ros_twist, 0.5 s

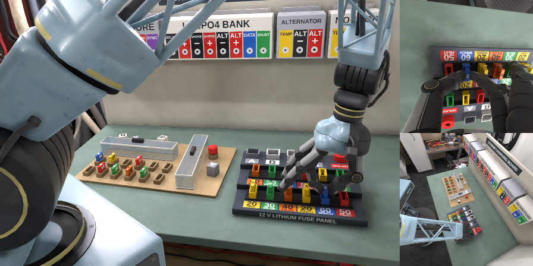R 661 -100 65, -8 12 -99, -51 85 15, 1, tips 0 -11 174, 30 100 174, 0 13 177, -30 94 176. Camera -12 -388 527, 63 66 -41, 70 -71 -6

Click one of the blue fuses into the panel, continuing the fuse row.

twist: {linear: {x: 0.000, y: 0.000, z: 0.008}, angular: {x: 0.00, y: 0.00, z: 0.00}}
gripper: {position: 0.004}
thumb: {thumb_x: 0.000, thumb_y: -0.070, thumb_z: 0.042}
index: {index_x: 0.000, index_y: 0.002, index_z: -0.001}
middle: {middle_x: 0.000, middle_y: 0.109, middle_z: 0.077}
ring: {ring_x: 0.000, ring_y: 0.002, ring_z: -0.001}
